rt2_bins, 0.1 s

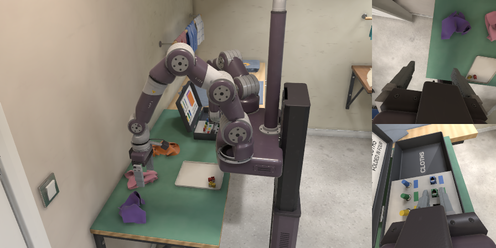R 247 -589 72, 3 -74 -67, -100 -4 0, 27. L 391 267 291, 0 0 -100, 0 -100 0, 94. Base. Camera -45 1204 1040, 24 -85 -47, -97 -24 -6

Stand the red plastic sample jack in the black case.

0 129 139 139 133 129 133 189 128 128 128 128 128 128 0 128 128 128
